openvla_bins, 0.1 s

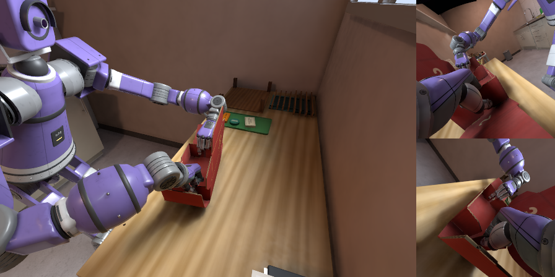R -44 172 622, 30 80 52, 20 -58 79, 0, tips 15 43 124, 16 55 125, 6 46 63, -10 43 55. L -30 58 807, -15 94 30, 33 -23 91, 0, tips 19 -42 123, 16 -53 125, 6 -45 63, -10 -43 55. Base. Camera 1372, -2 -81 -59

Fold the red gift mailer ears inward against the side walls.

128 128 128 128 128 128 0 128 128 128 128 128 128 128 128 128 128 128 128 127 129 128 132 128 129 0 128 128 128 128 128 128 128 128 128 128 128 128 128 128 128
